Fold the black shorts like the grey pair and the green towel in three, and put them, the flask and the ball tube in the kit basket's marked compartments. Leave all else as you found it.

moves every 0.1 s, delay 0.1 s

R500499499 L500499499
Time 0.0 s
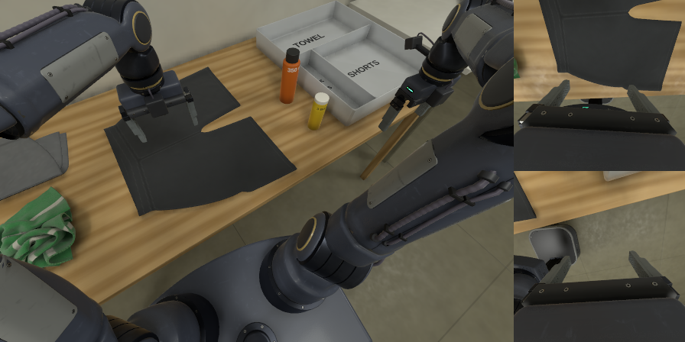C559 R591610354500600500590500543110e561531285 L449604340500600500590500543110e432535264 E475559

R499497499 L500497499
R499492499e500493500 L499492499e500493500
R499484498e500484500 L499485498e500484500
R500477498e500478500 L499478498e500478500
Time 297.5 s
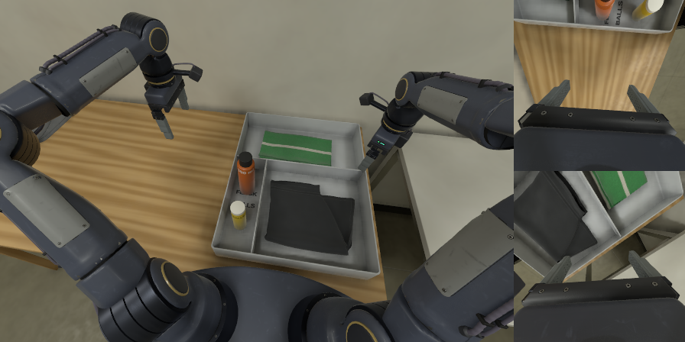C555 R582629356501600510563492577109e576537279 L443614373500600500483500401110e403563306 E508555

L500499499
hold
hold
hold
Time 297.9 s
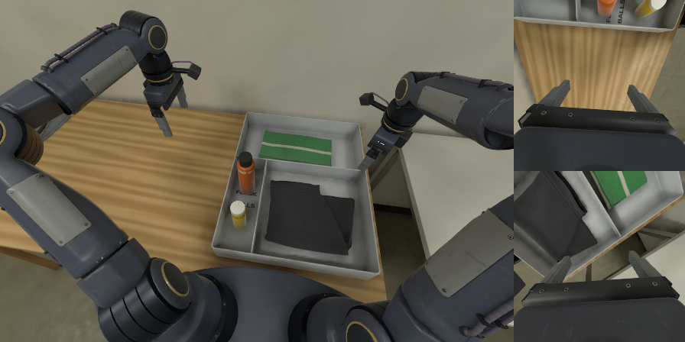C555 R582629356501600510563492577109e576537279 L443614374500600500483500401110e403563307 E508555

hold
hold
hold
hold
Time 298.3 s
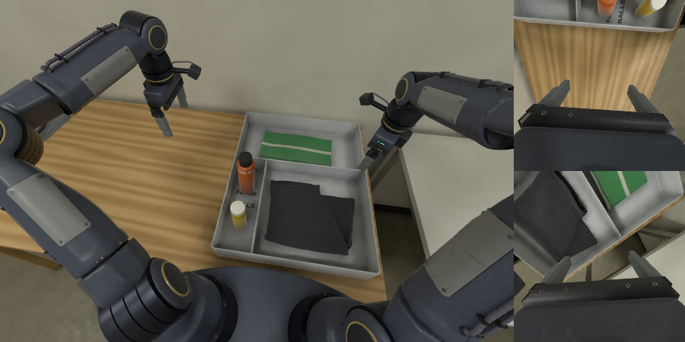C555 R582629356501600510563492577109e576537279 L443614374500600500483500401110e403563306 E508555

hold
hold
hold
hold
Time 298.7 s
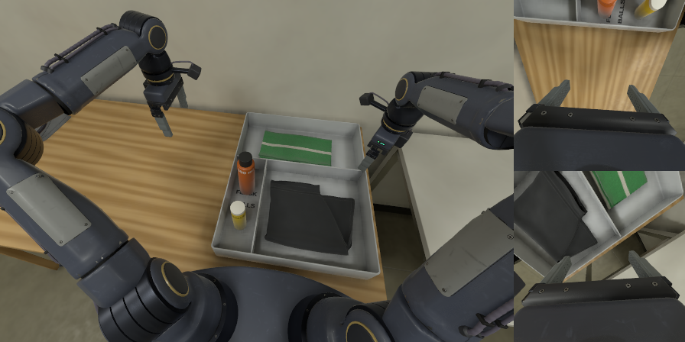C555 R582629356501600510563492577109e576537279 L443614374500600500483500401110e403563306 E508555

done
